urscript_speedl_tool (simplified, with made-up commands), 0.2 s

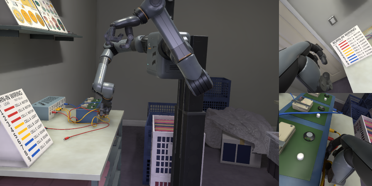R -233 454 1841, -30 95 -9, 18 15 97, 0, tips 12 39 107, 25 58 110, 6 45 63, -14 43 57. L -89 8 1135, -20 98 -2, 97 20 10, 10, tips 18 -28 107, 26 -65 109, 6 -44 75, -13 -40 67. Base. Camera 1307, 1 16 99, 100 -4 0

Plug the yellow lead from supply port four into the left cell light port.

right: speedl(in_tool([0.001, -0.007, -0.008, 0.00, 0.00, 0.00]), a=5)
right: rq_move(255)
right: set_thumb([0.000, 0.000, 0.000])
right: set_index([0.000, 0.000, 0.000])
right: set_middle([0.000, 0.000, 0.000])
right: set_ring([0.000, 0.000, 0.000])
left: speedl(in_tool([0.000, 0.000, 0.000, 0.00, 0.00, 0.00]), a=5)
left: rq_move(228)
left: set_thumb([0.000, 0.000, 0.000])
left: set_index([0.000, 0.000, 0.000])
left: set_middle([0.000, 0.000, 0.000])
left: set_ring([0.000, 0.000, 0.000])
set_base([0.000, 0.000, 0.00])
